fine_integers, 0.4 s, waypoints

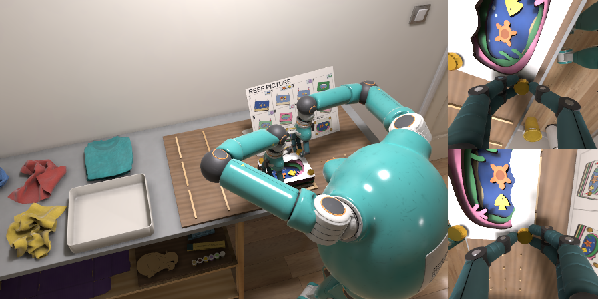R 380 -151 100, -1 1 -100, 90 -43 -1, 16, tips 0 -17 144, 12 16 146, -12 17 146. L 363 43 99, 1 0 -100, -98 20 -1, 15, tips 0 16 145, 12 -15 147, -12 -17 147. Base. Camera -181 785 1174, 52 -48 -71, -70 -71 -4
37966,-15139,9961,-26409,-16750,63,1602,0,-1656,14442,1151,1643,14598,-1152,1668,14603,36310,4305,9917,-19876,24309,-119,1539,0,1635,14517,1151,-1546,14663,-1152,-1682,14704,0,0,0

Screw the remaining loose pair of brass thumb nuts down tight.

38133,-15009,9949,-31111,-3101,195,104,0,-614,14021,1152,808,14289,-1152,654,14256,36336,4577,9916,-6850,30673,-43,82,0,509,14047,1152,-643,14357,-1151,-571,14318,-8,3,1
